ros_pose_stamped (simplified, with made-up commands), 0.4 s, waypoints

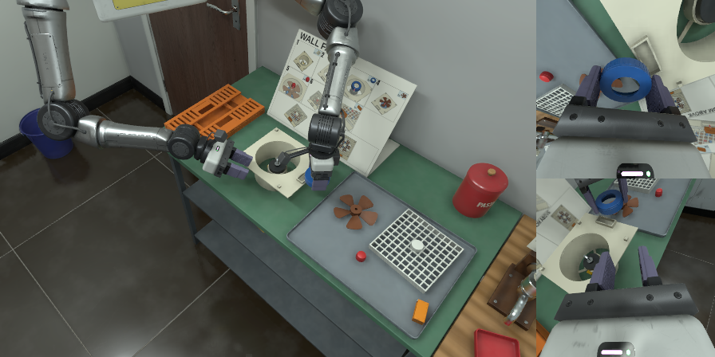R 490 84 146, 54 76 -37, 82 -58 0, 38. L 575 266 116, 0 -1 -100, -93 38 0, 69. Base. Camera 1158 -144 958, -58 26 -77, 40 91 0
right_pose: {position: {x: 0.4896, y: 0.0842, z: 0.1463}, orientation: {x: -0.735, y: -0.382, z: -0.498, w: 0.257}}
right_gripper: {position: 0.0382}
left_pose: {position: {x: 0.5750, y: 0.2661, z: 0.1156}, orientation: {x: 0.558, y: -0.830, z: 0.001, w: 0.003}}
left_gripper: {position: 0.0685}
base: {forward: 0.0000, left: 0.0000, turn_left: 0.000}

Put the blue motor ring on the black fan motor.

right_pose: {position: {x: 0.4890, y: 0.0856, z: 0.1461}, orientation: {x: -0.735, y: -0.381, z: -0.498, w: 0.258}}
left_pose: {position: {x: 0.5745, y: 0.2678, z: 0.1155}, orientation: {x: 0.558, y: -0.830, z: 0.001, w: 0.002}}
left_gripper: {position: 0.0627}
base: {forward: -0.0951, left: -0.0399, turn_left: -0.002}
